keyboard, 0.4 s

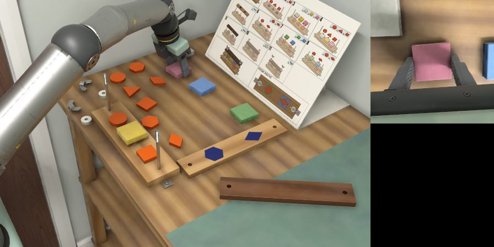R -23 825 1223, 21 96 18, 66 0 -75, 55. Camera 1662, 0 65 76, 100 0 0

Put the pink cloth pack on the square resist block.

> r10 s2 e1 x10
